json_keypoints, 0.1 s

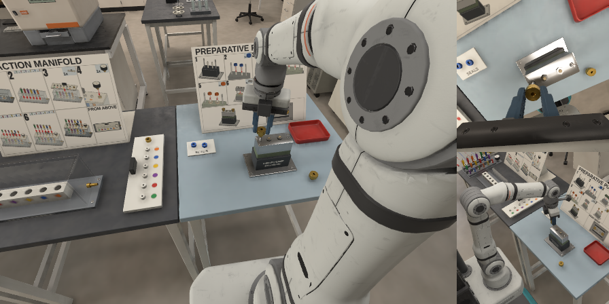R 446 -17 1014, 1 -1 -100, -34 -94 0, 25. Camera 2 139 1423, 67 -9 -74, -14 -99 0
{"arm": {"points": [445.4, -16.7, 1134.2, 453.8, 3.6, 1014.1, 438.5, -38.4, 1014.3]}}

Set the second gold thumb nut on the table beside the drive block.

{"arm": {"points": [428.4, -1.6, 1138.8, 439.1, 14.0, 1018.8, 418.9, -19.0, 1018.9]}}
